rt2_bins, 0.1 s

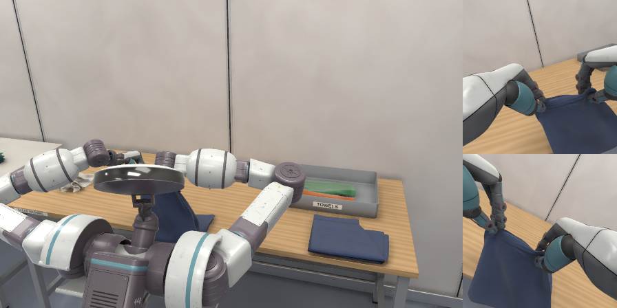R 651 128 1012, 23 17 -96, 97 -1 23, 4, tips 22 47 152, 30 72 154, 6 71 153. L 661 267 1036, 22 -35 -91, -97 1 -24, 0, tips 21 -47 155, 30 -67 156, 6 -67 155. Base. Camera -714 -531 1799, 88 26 -40, 27 -96 -2

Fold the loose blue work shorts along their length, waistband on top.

0 132 128 123 128 129 128 255 128 128 128 128 128 128 128 128 128 133 128 123 128 129 128 255 128 128 128 128 128 128 128 128 128 128 128 128
